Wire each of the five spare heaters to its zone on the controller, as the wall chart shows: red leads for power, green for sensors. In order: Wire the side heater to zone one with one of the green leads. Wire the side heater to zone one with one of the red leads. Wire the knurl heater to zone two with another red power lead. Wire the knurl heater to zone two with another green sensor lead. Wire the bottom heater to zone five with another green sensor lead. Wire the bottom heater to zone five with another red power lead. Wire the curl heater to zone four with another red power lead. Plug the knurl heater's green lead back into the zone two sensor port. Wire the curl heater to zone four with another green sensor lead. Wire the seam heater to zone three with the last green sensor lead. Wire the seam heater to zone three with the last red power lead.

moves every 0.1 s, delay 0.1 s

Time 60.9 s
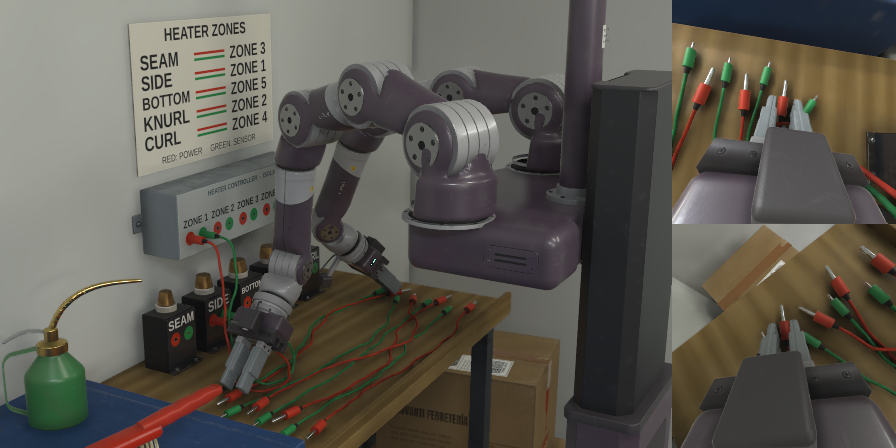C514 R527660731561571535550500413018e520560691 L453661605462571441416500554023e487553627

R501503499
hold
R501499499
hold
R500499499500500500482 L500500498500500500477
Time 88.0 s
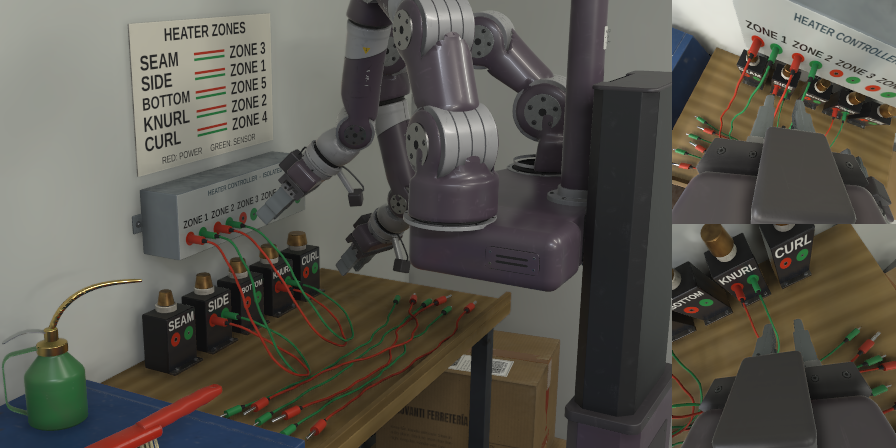C514 R505638700455571554577500564029e522529671 L465600646431570516521499598028e517495614

R518501505500514500500 L497509462499481500500
R516502506500513500500 L495510463500481500500
R515502508501513500500 L494511463500481500500
R514503510501514500500 L494513464499481500500
R513504511500514500500 L494515466499481500500
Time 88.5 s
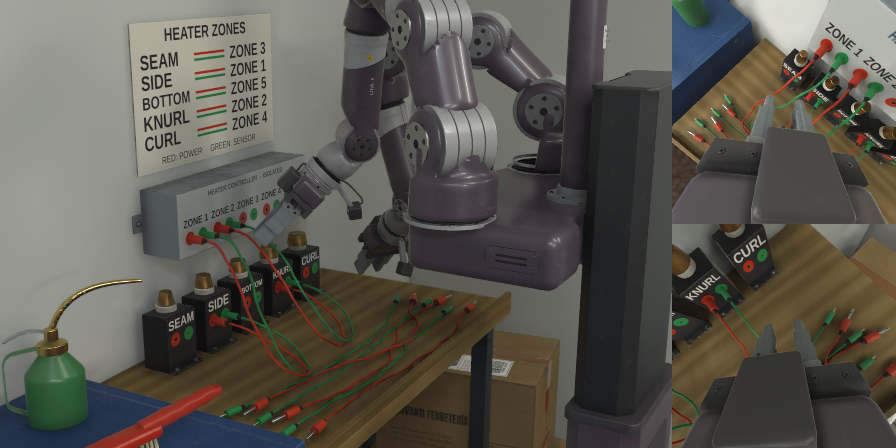C514 R513639704468571563590501544029e521531670 L463605629430571493490499599028e513499615

R511504512500513500500 L494518468500482501500
R511505512500513500500 L495521469500482501500
R511505512500514499500 L495524470499482500500
R510505512500514500500 L495527471499482500500
R511505512500513500500 L495530473500482500500
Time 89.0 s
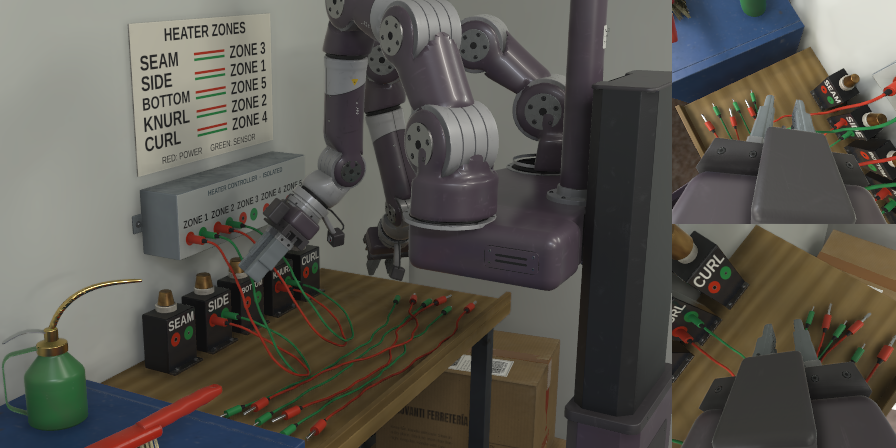C514 R519642712487571569598501517029e521533673 L459619610437570467453500588028e503510619

R510506512501513500500 L495532475500482500500
R510507511501513500500 L495533476500482500500
R510509510500514500500 L496534476500482500500
R509511509500513500500 L497534479501483500500
R509513508500513500500 L497534482501484501500
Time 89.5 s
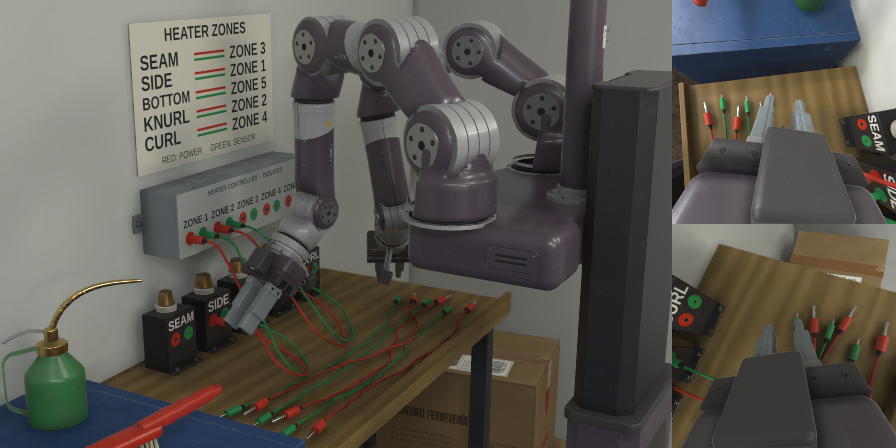C514 R524648718505571570600501492029e520538677 L455638598453571447426500567028e490529621

R507513506500512500500 L498535485500485500500
R506512504500510500500 L499534488500486500500
R504509503500506500500 L499526492501490500500
R503505501500504500500 L500516495501494500500
R502501500 L500507498
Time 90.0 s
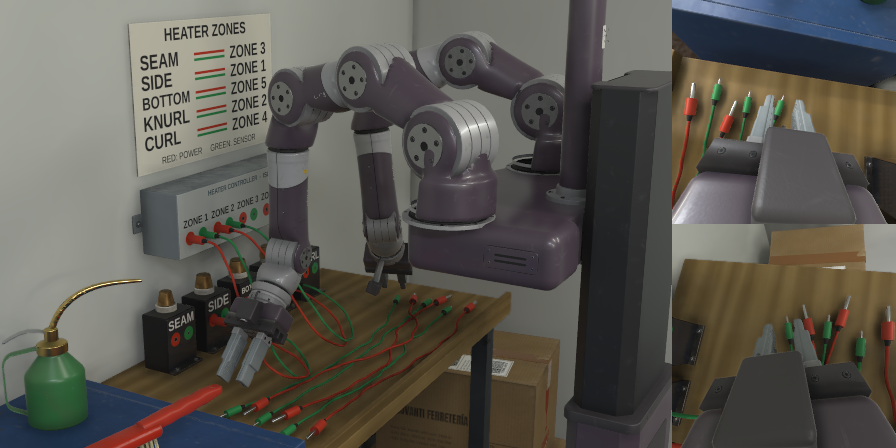C514 R527653720516571568597500477029e519544679 L454653592465571438413500550028e483545621

hold
L501499500500500500500
hold
hold
hold
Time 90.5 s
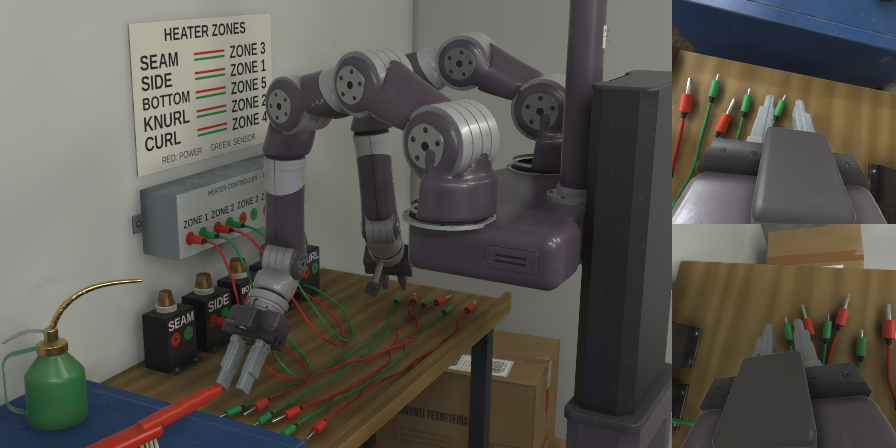C514 R527654720516571568597501476029e519544679 L454654592466571438412500548028e483545621

hold
hold
hold
R502499499
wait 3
R502501499500499500492 L501500499500502500489
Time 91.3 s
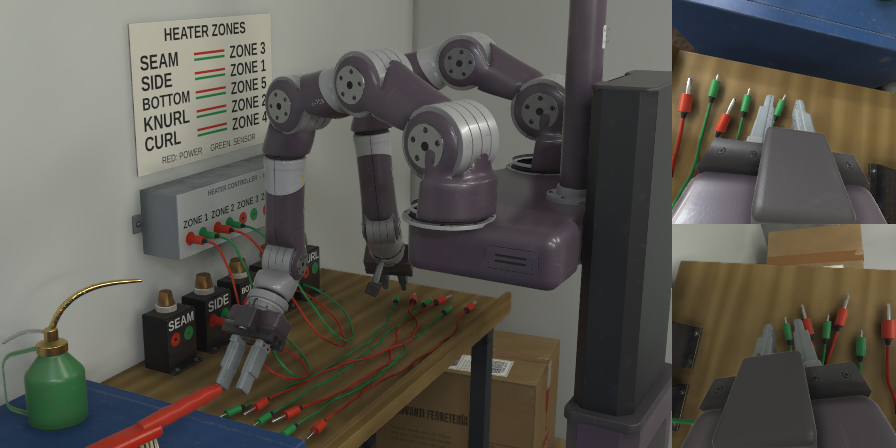C514 R527654720516571568597501476026e519544679 L454654592466571438413500549028e483545621

R503504499 L501502499500506500500
R503507499501499499500 L501503499500510501500
R502508499 L501505499501513501500
R502508499 L501506499501514500500
R501506499 L502506499501511500500
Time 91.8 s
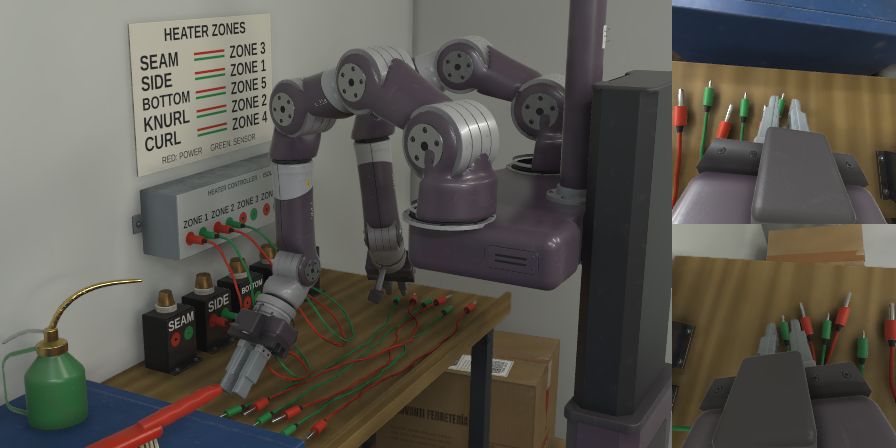C514 R528657720516570569597500477021e519548679 L454656592454571446423500564017e485547620

R501506499 L502507499500506500500
R501506499 L501509499500503500500
R501505500 L500509500
R500504500 L500507500
R500502499 L501504499
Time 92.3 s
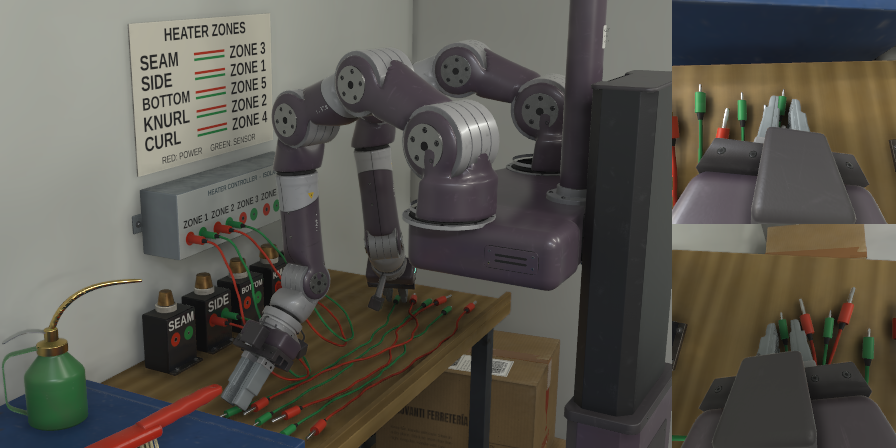C514 R528661720516570569597500477021e519552679 L454661592451571449427500569017e485551620

hold
hold
hold
R501499500500500500480 L501499500500500500483
hold
hold
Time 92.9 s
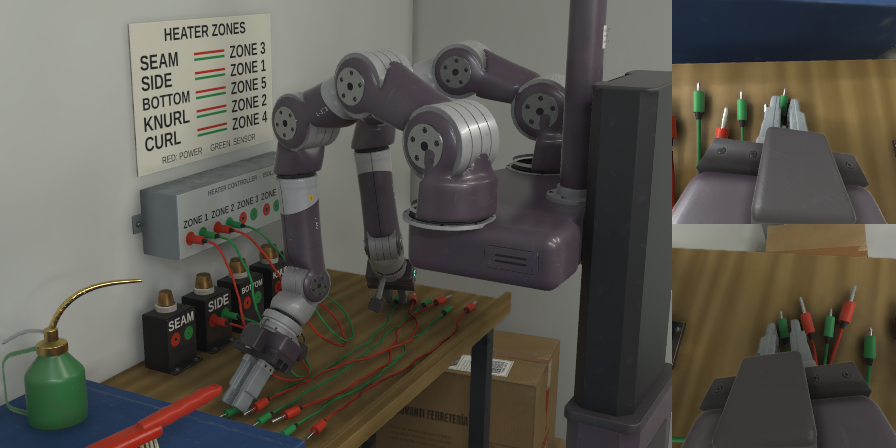C514 R528661720516570569597500477011e519552679 L454662592451571449427500569010e485552620

hold
hold
hold
hold
hold
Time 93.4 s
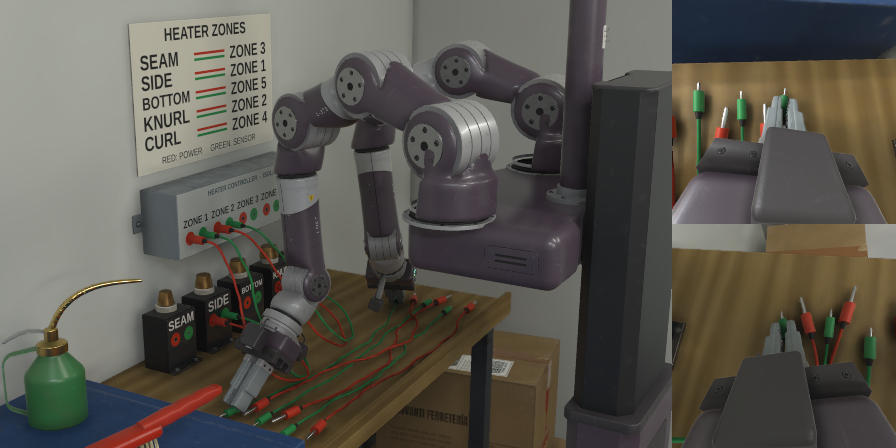C514 R528661720516570569597500477010e519552679 L454662592451571449427500569010e485552620

R500496499 L502493498
R500493498 L505486496
R500487497 L512480493500503500500
R499481496500499500500 L518477491500507500500
R497478496500497500500 L524481488500511500500
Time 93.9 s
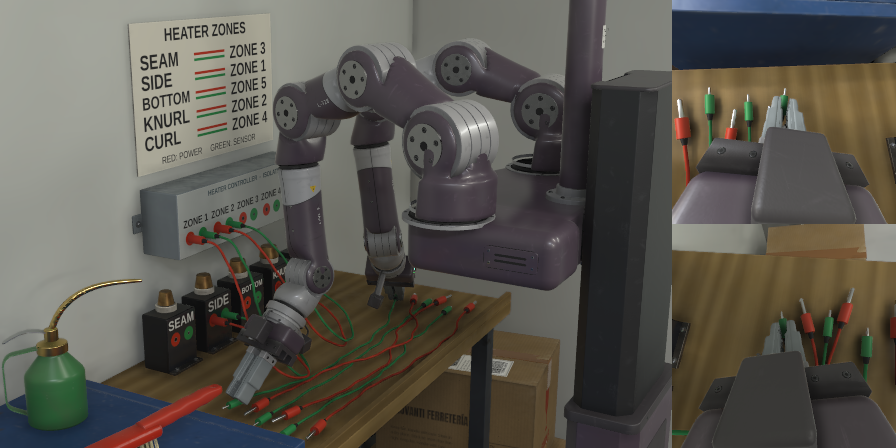C514 R527657719516571569597500478010e518546678 L458655590449571451430499571010e488544620

R496477496500494500500 L528487486499515500500
R494476496500492500500 L529488489499517500500
R493476497500490500500 L526484494500517500500
R493476498500489500500 L519474504500517500500
R493477498500488500500 L512464515500517500500
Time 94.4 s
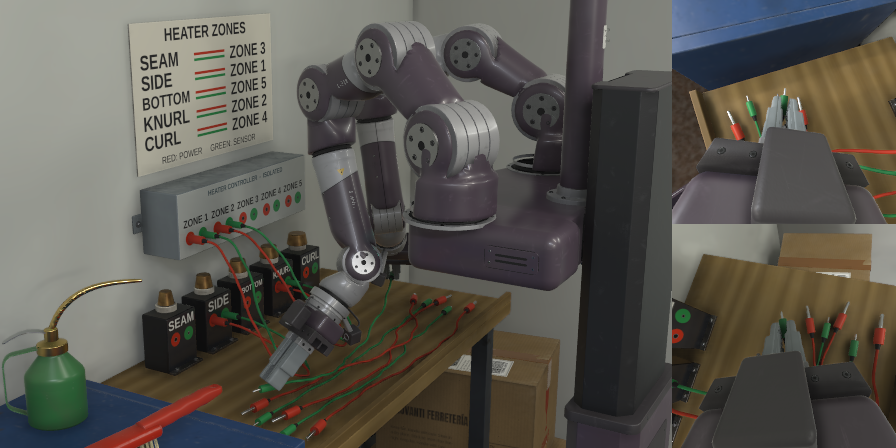C514 R524644718506571570600500492010e521534676 L472646586438571468454500589010e499538620

R492477498500488500500 L505458523500516500500
R492477497500488500500 L501457528500514501500
R492477497500488500500 L501460535500514501500
R493477497501488500500 L504466542499514500500
R493477497500488501500 L508474547500515500500
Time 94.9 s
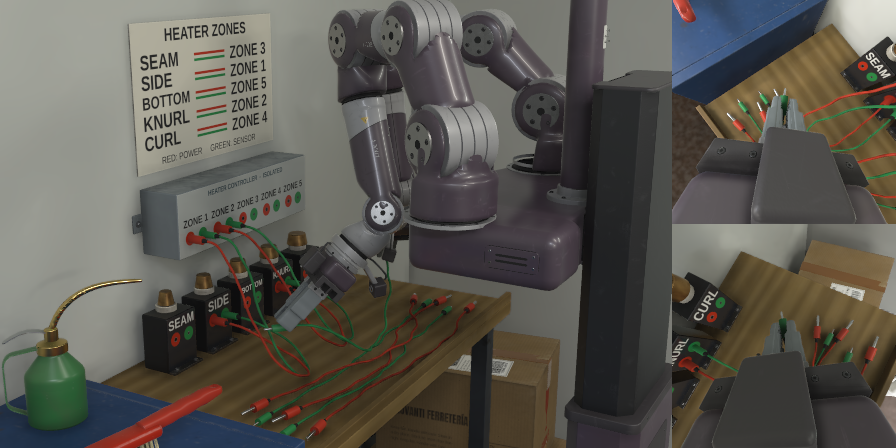C514 R520632716490571570599500515010e526521675 L475625601431571487481499598010e512514620

R493477497500489501500 L511480550500515500500
R493477497500489500500 L513486553500514500500
R492477497500488500500 L514490554500514500500
R492478497500488500500 L515494554501514500500
R492478497500488500500 L515496553501514500500
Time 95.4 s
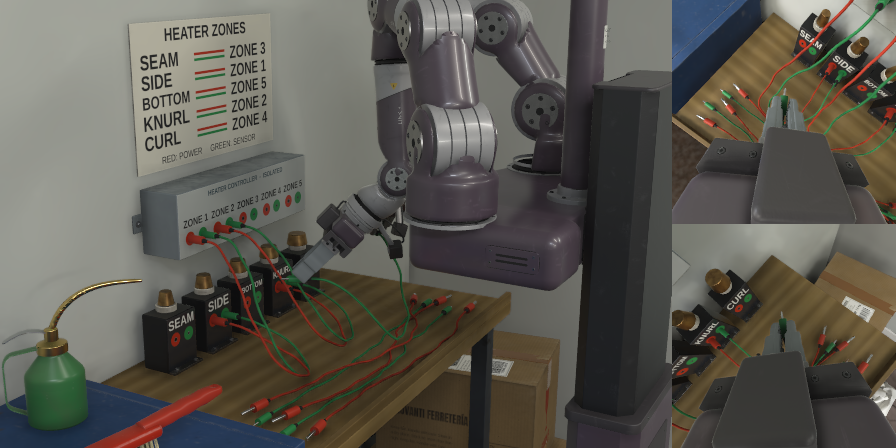C514 R515620715474571566593500537010e533509675 L482616629429571506508500600010e525507624

R492478496500488500500 L516496553501514500500
R491478497500488500500 L516496553500513499500
R490479497500488500500 L514498554500513499500
R489481497500488500500 L509502554501514500500
R487483499500488500500 L496509550501512500500
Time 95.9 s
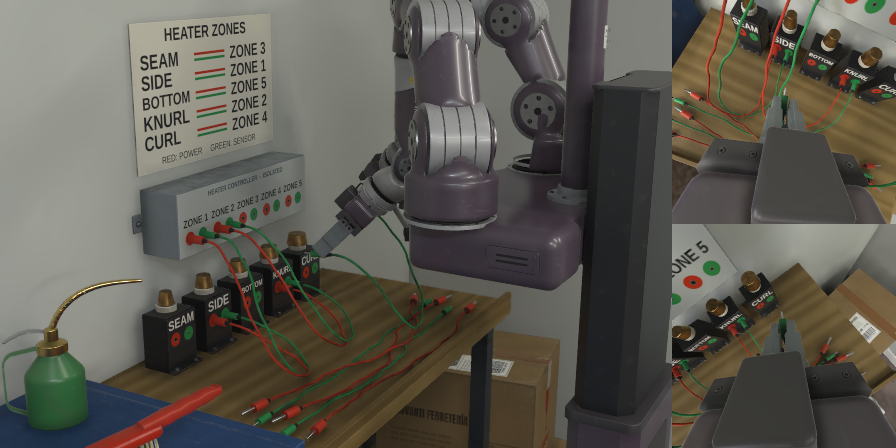C514 R510608713460571558582500557010e542499675 L490615658433571523532500595010e531508629

R486484499500488501500 L482515543501510499500
R484486500500488501500 L471521535501508499500
R481489501500488500500 L464525527501506500500
R479495503500489500500 L462526523501505500500
R477500505500490500500 L464527520501504500500
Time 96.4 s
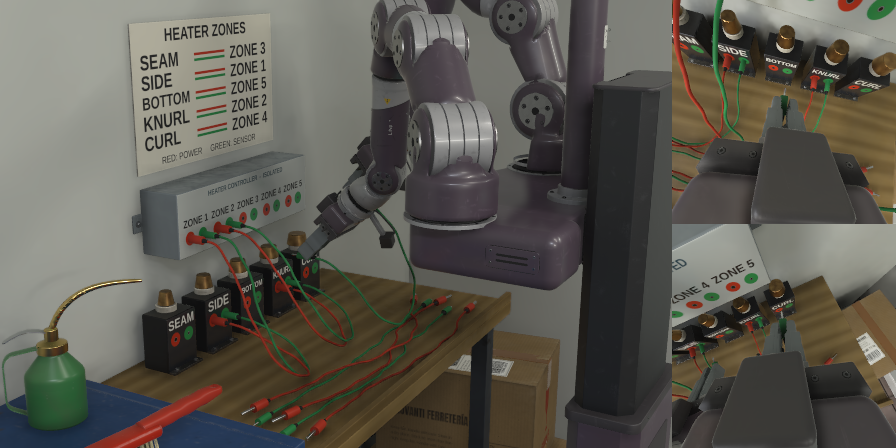C514 R501602714448571548567500574010e546495676 L477626678437571533546500589010e518522635

R477503506500492500500 L472528514501503500500
R478505506500492500500 L482529509
R479505506500493501500 L491530504500501500500
R481505505500494501500 L496531501
R487503503500495500500 L498526499
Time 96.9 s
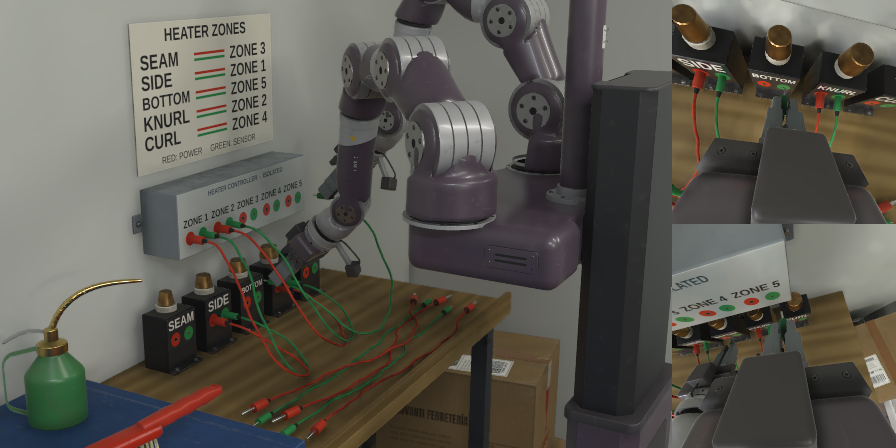C514 R489604719441571539555500583010e542500681 L466642684439571535550500587010e511539639

R492501501 L499519498
L500509498
L500502498
L500499499
hold
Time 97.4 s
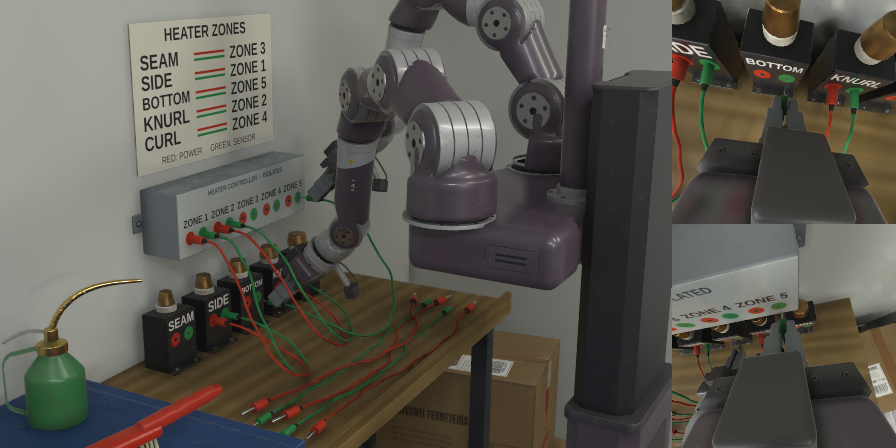C514 R486605720440571537553500585010e542501682 L466649684439571535550500587010e511544639

hold
R500499499
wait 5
R500499498
hold
hold
hold
L499497499501502500500
L497495500501503500500
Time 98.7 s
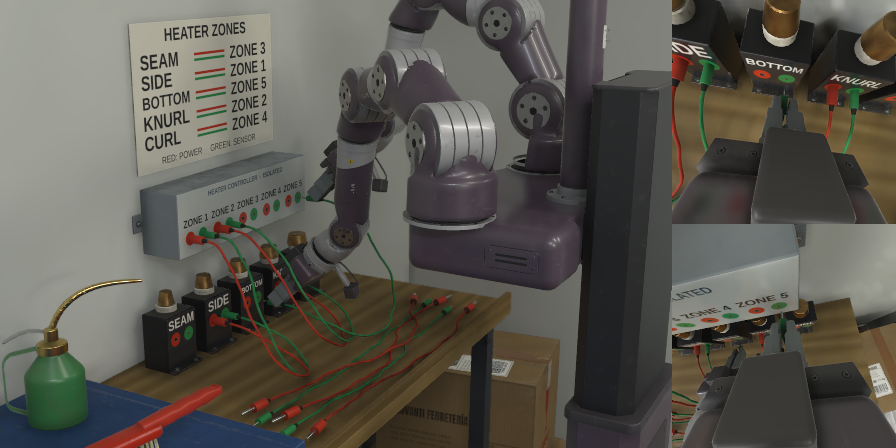C514 R486605720440571537553500585010e541501682 L466649684439571536551500586010e511544639

L495495501500502500500
L493497503
L491499504
L490499505
L490497505501500501500
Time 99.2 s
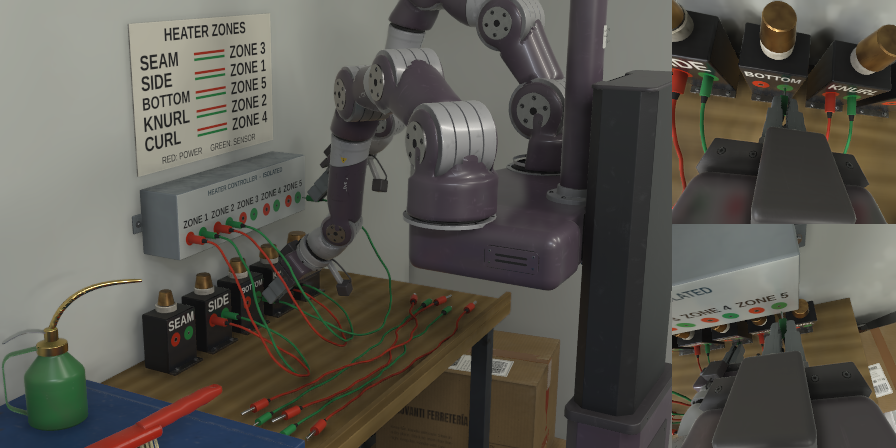C514 R486605720440571537553500585010e541501682 L461648686440571537552500585010e508544638

L491497505
L493497504
hold
L495497502502500502500
hold
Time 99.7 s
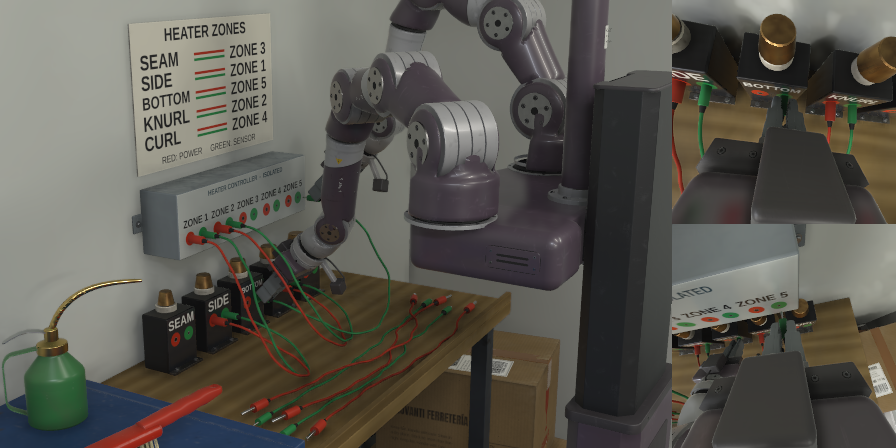C514 R486605720440571537553500585010e541501682 L460648687440571537552500585010e507545638

hold
L498498501501500501500
L501498499500500500500
hold
L501499499
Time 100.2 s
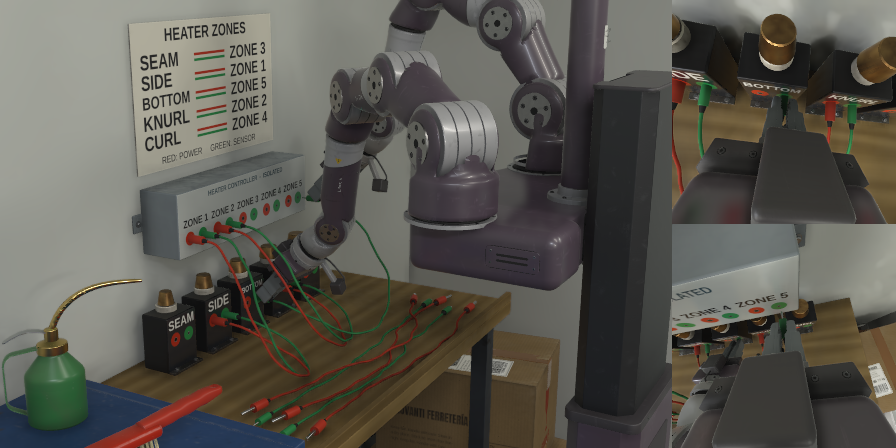C514 R485606720440571537553500585010e541501682 L460648687441572537552500585010e507544638

hold
hold
hold
R498499498500499500500 L501499499500500500518
R497499498500498500500
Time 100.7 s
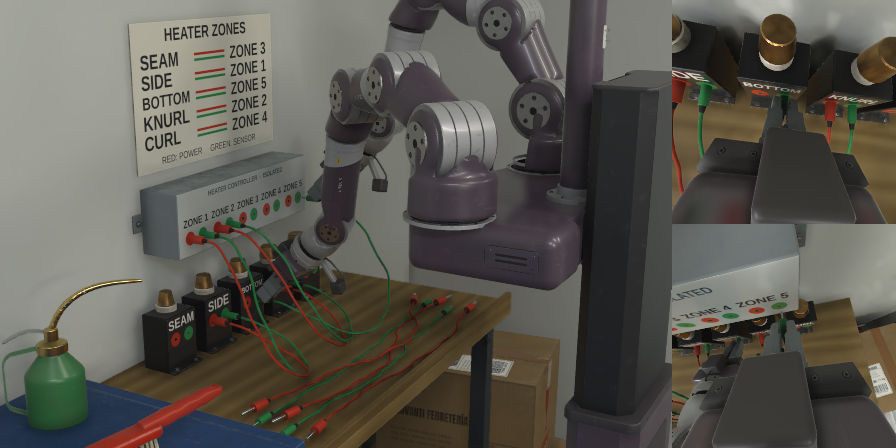C514 R485605720440571537552500585010e541501682 L460648687440571537552500585010e507545638

R495499500 L501498499
R494499502
R492499503500500501500 L501498498
R491499504 L502498498
R491498504 L502498498
